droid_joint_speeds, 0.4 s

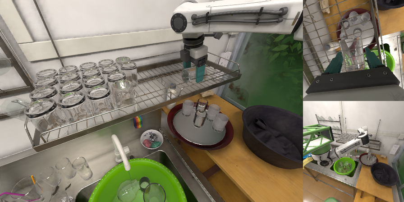R joints 40 109 -99 82 97 -90 -58, 955 -121 772, 6 -24 -97, -99 -13 -3, 70. Torso joints 611. Base. Head -15 38. Camera 526 172 1015, 76 -21 -62, -26 -97 0

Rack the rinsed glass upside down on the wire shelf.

[-0.24, 0.11, -0.35, 0.16, -0.35, -0.19, 0.31, 0.26, 0.000, 0.000, 0.000, 0.000, 0.00, 0.00]
